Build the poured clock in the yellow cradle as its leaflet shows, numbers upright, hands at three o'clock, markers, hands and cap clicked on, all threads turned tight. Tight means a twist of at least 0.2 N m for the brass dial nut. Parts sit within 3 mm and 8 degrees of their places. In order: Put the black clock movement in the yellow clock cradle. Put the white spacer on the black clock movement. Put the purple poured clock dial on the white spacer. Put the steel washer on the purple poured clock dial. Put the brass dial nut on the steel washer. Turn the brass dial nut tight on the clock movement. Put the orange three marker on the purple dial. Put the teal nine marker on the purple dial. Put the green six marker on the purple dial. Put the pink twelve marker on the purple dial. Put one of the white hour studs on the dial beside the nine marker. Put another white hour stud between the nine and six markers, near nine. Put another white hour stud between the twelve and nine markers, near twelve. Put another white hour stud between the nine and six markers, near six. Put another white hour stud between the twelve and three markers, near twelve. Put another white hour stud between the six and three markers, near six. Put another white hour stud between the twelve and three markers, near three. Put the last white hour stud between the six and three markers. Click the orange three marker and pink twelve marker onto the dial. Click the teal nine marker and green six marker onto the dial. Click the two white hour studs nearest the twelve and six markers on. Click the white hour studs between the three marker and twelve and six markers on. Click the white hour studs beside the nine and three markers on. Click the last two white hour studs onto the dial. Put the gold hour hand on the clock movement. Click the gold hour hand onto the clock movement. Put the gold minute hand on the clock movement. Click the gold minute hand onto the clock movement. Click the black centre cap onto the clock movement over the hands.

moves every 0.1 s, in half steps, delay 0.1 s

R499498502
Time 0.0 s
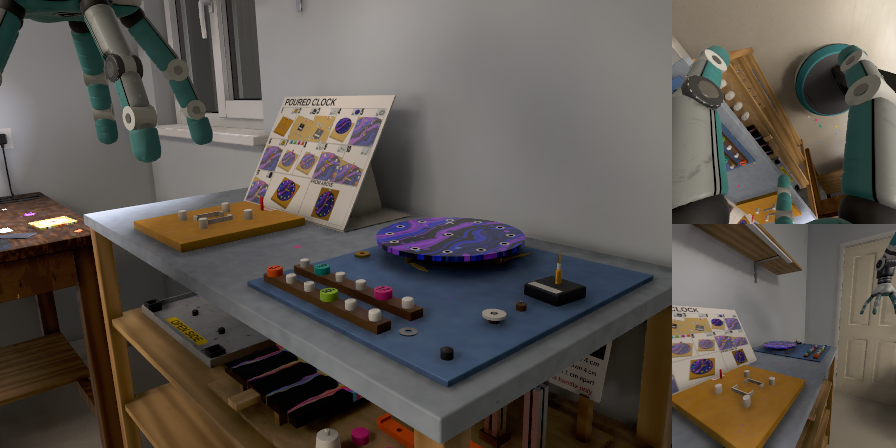C514 R451506360500600500426500568158t500410647i585472647m553573647r447573647l415472647e383376393

Ri502499499l498499499
Ri510497495l490497495
R498500499i519494489l481494489
Ri518494489l482494489
Ri516495489l484495489
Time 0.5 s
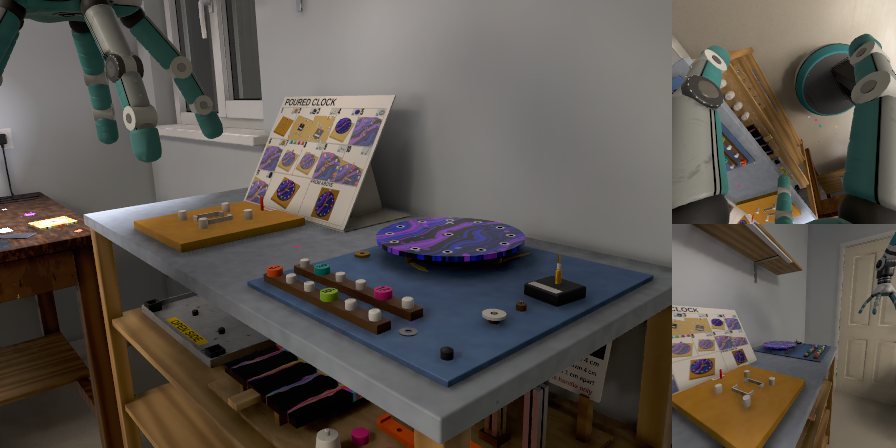C514 R451506360500600500426500568158t500410647i598468640m553573647r447573647l402468640e383376393

Ri512496491l488496491
hold
hold
R499498504
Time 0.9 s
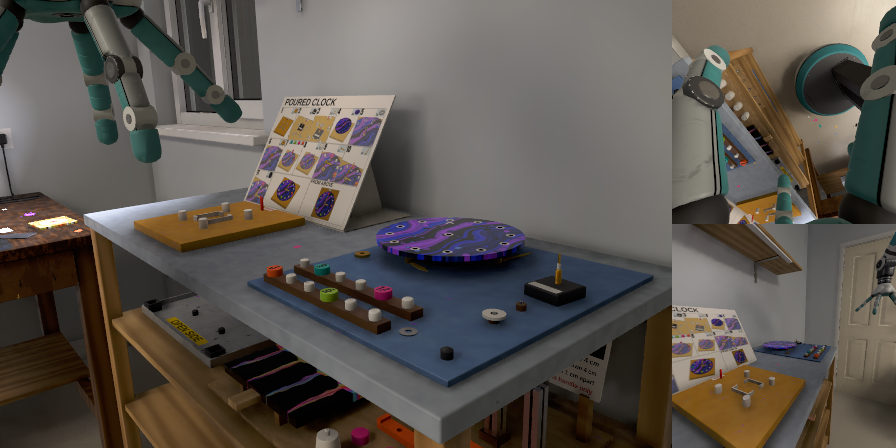C514 R451506360500600500426500568158t500410647i612463629m553573647r447573647l388463629e383376393

R504500512t500504500m498497500r502497500
R511504525t500507500m496494500r504494500
R522510548500502500500t500510500m494492500r506492500
R535514571t500510500m494492500r506492500
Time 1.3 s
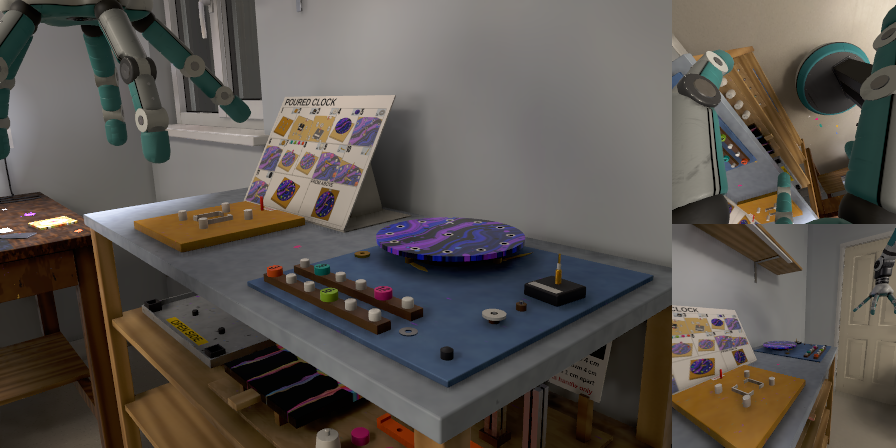C514 R453507364500600500427500568152t500416647i613463629m550568647r450568647l387463629e384376394

R545518591500502500500t500509500m494492500r506492500
R551522604t500507500m494491500r506491500
R555522610501502498500t500505500m494491500r506491500
R555522612501504498500t500505500m494491500r506491500
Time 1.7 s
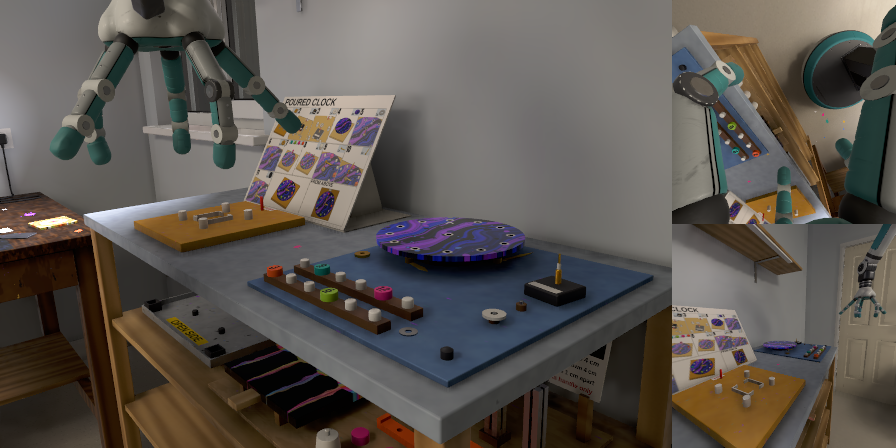C514 R463512385500600499428500569128t500427647i613463629m542558647r458558647l387463629e390378400

R553522611t500506500m493491500r506491500
R554522609503502499500t500507500m493491500r507491500
R555522610503504499500t500508500m493491500r507491500
R555522610t500508500m493491500r507491500
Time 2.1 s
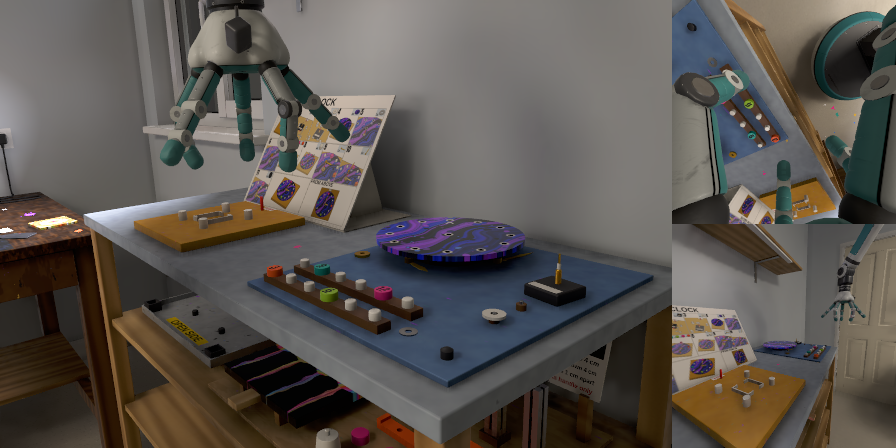C514 R476517410500600500429500571105t500434647i613463629m534547647r466547647l387463629e400384408

R554522609500502500500t500508500m493491500r507491500
R554522609501504498500t500508500m493491500r507491500
R553522609t500509500m493490500r507490500
R553522609503502499500t500510500m493490500r507490500
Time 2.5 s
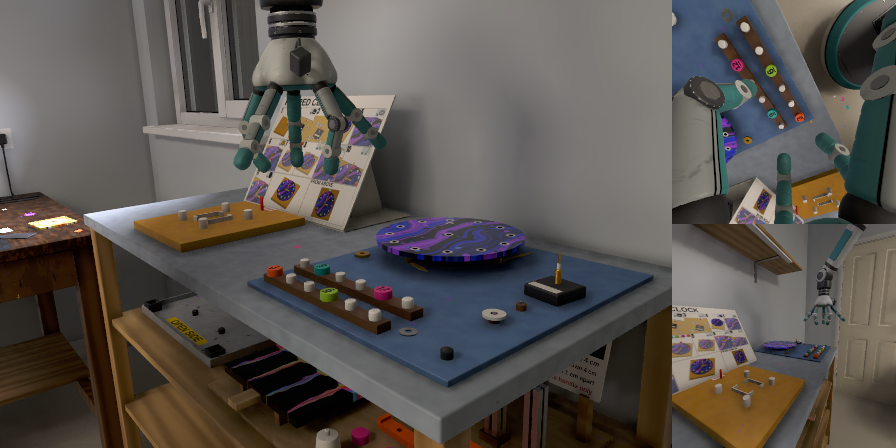C514 R488523435500600499431500573081t500445647i613463629m526536647r474536647l387463629e411393420

R553522609t500510500m493490500r507490500
R553522609503502499500t500511500m493490500r507490500
R553520609501504498500t500511499m493490499r507490499
R553520605501504498500t500511499r507491499
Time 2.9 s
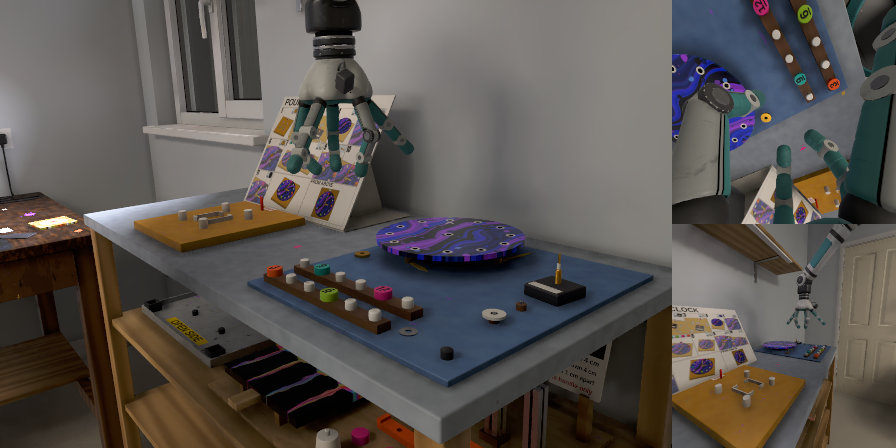C514 R501528459499600500432500574053t500458647i613463629m518525647r482525647l387463629e420406431

R547518592t500511500m496495500r504495500
R537516576503502499500t500511500m497496500r503496500
R524510553t500511500
R513504530t500503499m498497499r502497499
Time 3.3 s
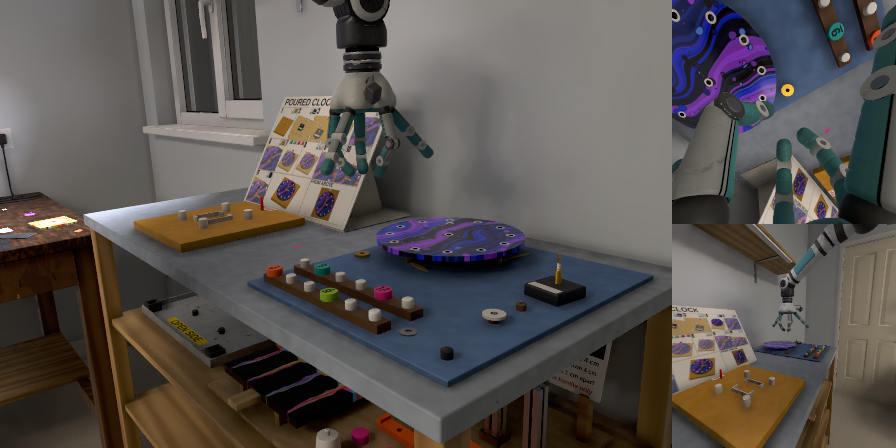C514 R511532479499600500434500575033t500472647i613463629m513518647r487518647l387463629e426424442

R504500512t500511495i498501502m493490495r507490495l502501502
R499498502t500502500i500501500m500499500r500501500l500501500
Rt500502502i500500499m501502501r498502501l500500499
Rt500498502i501500499m503504502r497504502l499499499
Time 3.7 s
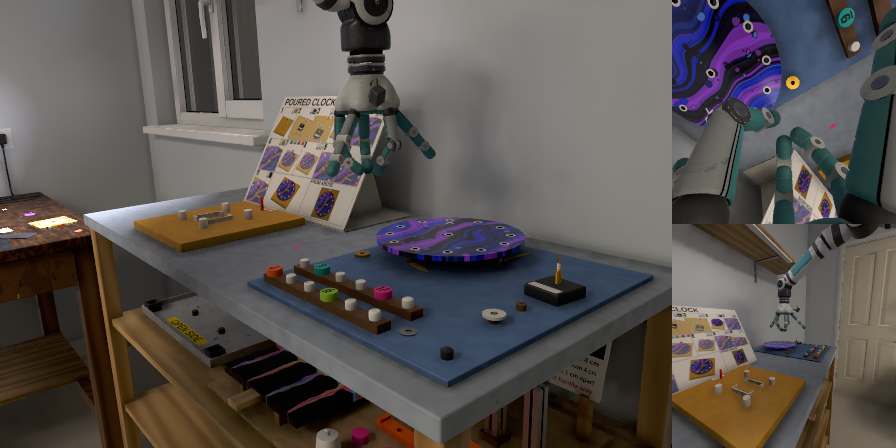C514 R512533482500600500434500575020t500479645i612464630m510513645r490514645l388464630e427428444

Rt500508496i498500502m496495497r504494497l502500502
Rt500501500i501500500m501501500r499501500l499500500
R499496497
R497496497i501500499m503504502r497504502
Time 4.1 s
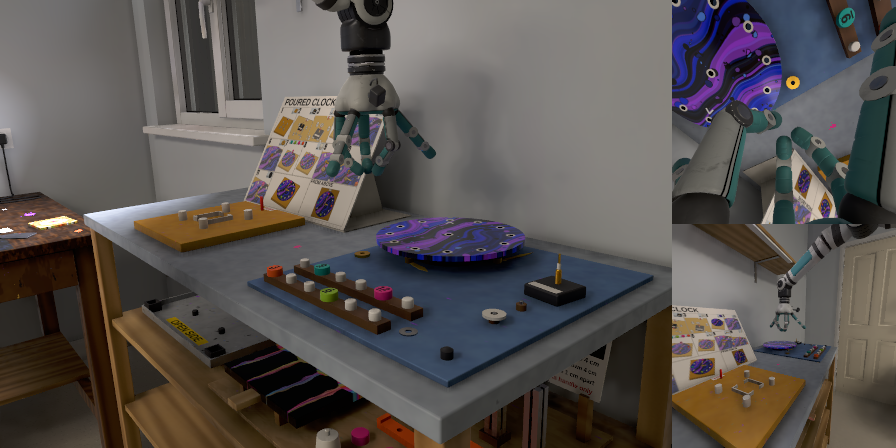C514 R512533482500600500434500575019t500481645i613464630m510514645r490514645l388464630e427428444

hold
Ri501499499
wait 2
B501497498
B505487492
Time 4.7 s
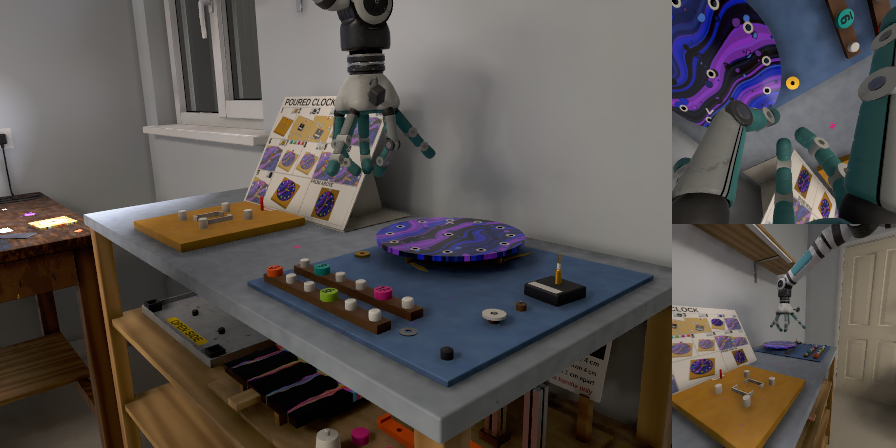C514 R512533481500600500434500575025t500479646i613463629m512517646r488517647l388464630e427428443

R501498498 B511473484
B515461478
B518453473
B520448469
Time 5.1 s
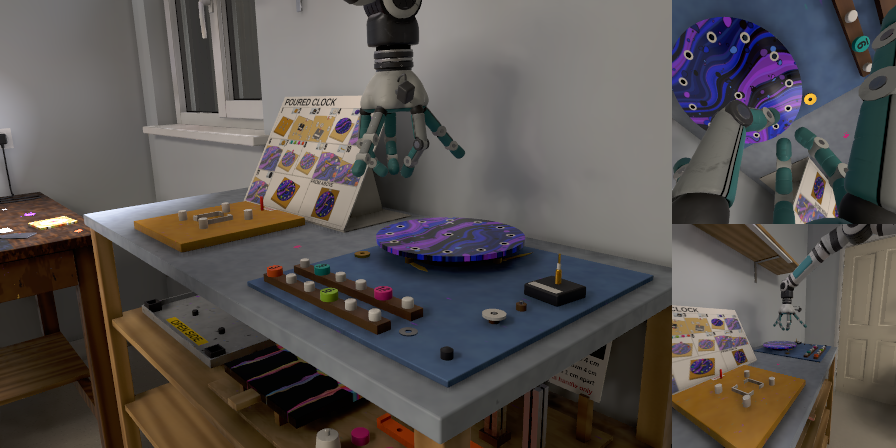C514 R526532470500600500437500578025t500479646i613463629m512517646r488517647l388464630e440429435

B520448469
B518452471
B514460476
B510471482
